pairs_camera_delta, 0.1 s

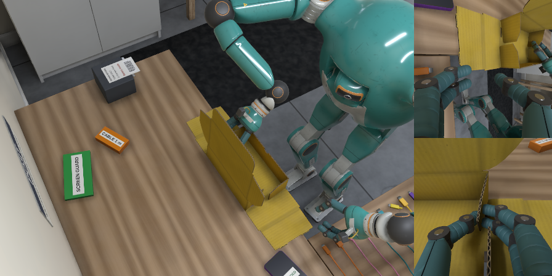R 54 18 1375, -70 69 19, -56 -70 44, 0, tips 0 -10 145, 12 5 144, -12 3 146. L 321 221 1186, -58 4 82, -30 -94 -17, 34, tips 0 26 145, 12 -25 146, -12 -25 147. Base. Camera 1199, 2 -54 -84

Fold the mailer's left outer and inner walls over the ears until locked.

R: position x=-1 y=+5 z=+10 rotation rx=+0.7 ry=-0.2 rz=+0.2 thumb thumb_x=+0 thumb_y=+27 thumb_z=-16 index index_x=+0 index_y=-19 index_z=-9 middle middle_x=+0 middle_y=-19 middle_z=-11 | L: position x=+9 y=+6 z=+1 rotation rx=-4.8 ry=-5.0 rz=+8.5 grip=+1 thumb thumb_x=+0 thumb_y=+0 thumb_z=+0 index index_x=+0 index_y=+0 index_z=+1 middle middle_x=+0 middle_y=+0 middle_z=+0
